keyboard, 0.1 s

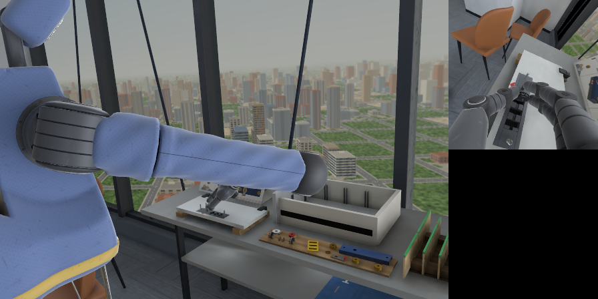R -103 595 1488, -57 65 51, 44 -28 85, 11, tips 0 -19 176, 15 9 176, -15 20 178. Base. Camera 684, -2 23 97, 100 8 0

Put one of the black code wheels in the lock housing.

> f1 x11
